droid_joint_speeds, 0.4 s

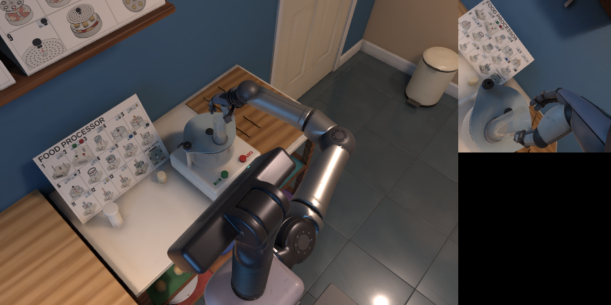R joints 140 78 39 92 -89 -49 11, 536 -401 324, 7 -1 -100, 100 2 7, 50, tips 13 8 105, 21 70 106, 5 70 106, -8 35 50. Torso joints 840. Base. Camera -90 198 1257, 42 -43 -80, -71 -70 0

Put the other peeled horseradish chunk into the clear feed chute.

[-0.08, -0.25, -0.04, 0.28, -0.22, 0.10, 0.59, 0.35, -0.002, 0.001, 0.000, -0.002, 0.001, 0.000, 0.000, 0.000, 0.000, 0.000, -0.002, 0.008, 0.000, 0.000, 0.000, 0.000]
